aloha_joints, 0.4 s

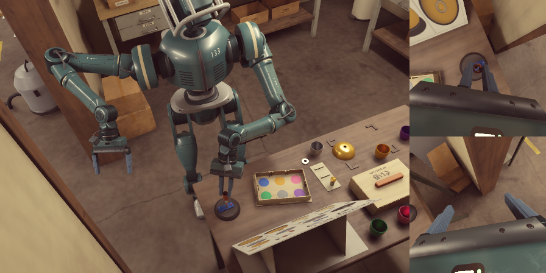R joints 24 110 -35 137 -119 52 68, 382 -406 205, 56 -15 -82, -26 -97 1, 110. L joints 52 11 -57 93 -145 87 33, 530 -28 115, 43 -24 -87, -47 -88 1, 20. Torso joints 424. Base. Camera 1180 -122 1145, -67 6 -74, 21 97 -11
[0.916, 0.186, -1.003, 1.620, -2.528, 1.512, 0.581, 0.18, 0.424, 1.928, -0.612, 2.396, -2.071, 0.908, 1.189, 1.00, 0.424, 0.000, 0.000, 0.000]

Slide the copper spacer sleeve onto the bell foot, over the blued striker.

[0.904, 0.182, -1.015, 1.593, -2.543, 1.478, 0.576, 0.09, 0.424, 1.928, -0.613, 2.395, -2.071, 0.907, 1.189, 1.00, 0.424, 0.000, 0.000, 0.000]
